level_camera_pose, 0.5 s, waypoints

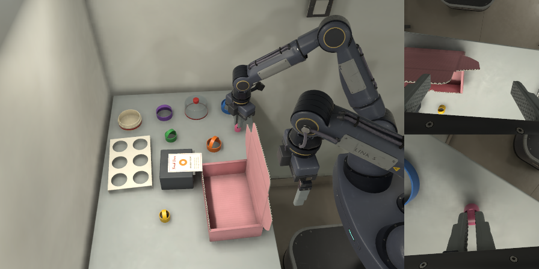R 124 1042 940, 0 100 0, 62 0 -78, 10. L 202 732 482, 0 100 0, 10 0 -100, 110. Base. Camera 1085, -1 76 65, 100 1 0
R531761485500600500562500422010 L551683370500600500510500400110 B500500500

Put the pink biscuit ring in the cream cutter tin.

R531761485500600500535500406000
